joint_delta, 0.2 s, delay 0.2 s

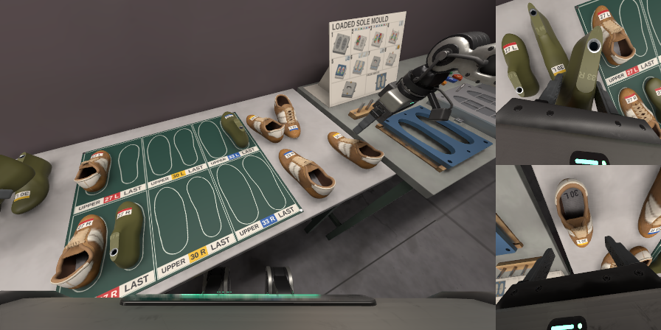R joints 98 64 -103 86 -84 71 -7, 518 -370 125, 21 11 -97, -48 88 -1, 96. L joints 66 117 -84 100 -68 50 -34, 292 583 114, 43 -7 -90, -17 -99 0, 57. Torso joints 362. Base. Head 0 53. Camera 115 0 447, 61 0 -80, 0 -100 0

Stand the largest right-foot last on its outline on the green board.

R500500500500500500499500 L513463507645482530401490 B500500500
